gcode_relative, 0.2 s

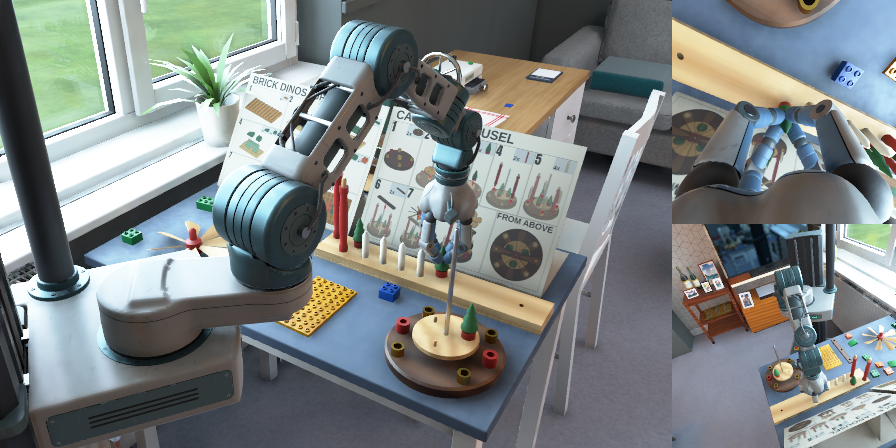R 623 153 76, 0 0 -100, -26 96 0, 10, tips 0 -12 156, 15 0 156, 0 17 157, -14 0 156. Base. Camera 13 -764 757, 33 80 -50, 92 -38 0

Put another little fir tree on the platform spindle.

G91 G1 X-4.0 Y-2.9 Z23.9 A0.4 B-0.2 C-0.5 S0.0
M100 (thumb) 0.0 -3.7 2.6
M100 (index) 5.7 0.0 3.8
M100 (middle) 0.0 5.8 3.0
M100 (ring) -5.8 0.0 2.8
